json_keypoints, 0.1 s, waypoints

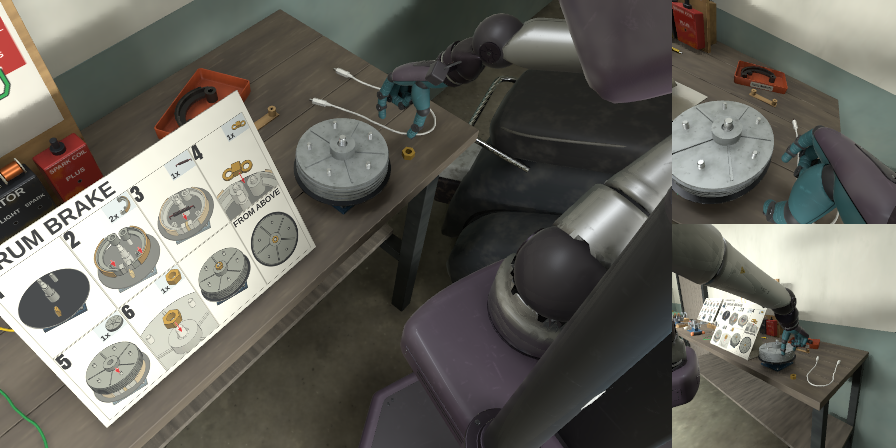R 475 -28 107, -7 25 -97, 95 30 1, 34, tips 15 13 125, 15 80 126, 7 44 74, -10 41 65, -21 39 59. Base. Camera -120 406 843, 50 -26 -82, -47 -89 0
{"arm": {"points": [484.0, -58.2, 222.9, 449.7, -36.4, 106.8, 501.2, -19.9, 107.3], "thumb": [15.4, 12.8, 124.7], "index": [15.2, 80.0, 125.8], "middle": [6.5, 43.7, 74.3], "ring": [-9.8, 41.1, 65.1], "little": [-21.2, 38.8, 59.2]}, "base": [0.0, 0.0, 0.000]}

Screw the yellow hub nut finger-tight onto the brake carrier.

{"arm": {"points": [475.5, -65.2, 172.1, 448.7, -69.9, 52.1, 499.4, -50.1, 52.4], "thumb": [16.0, 12.6, 124.7], "index": [15.9, 80.6, 125.9], "middle": [6.5, 43.7, 74.5], "ring": [-9.8, 41.1, 65.4], "little": [-20.9, 39.0, 58.6]}, "base": [0.0, 0.1, 0.000]}
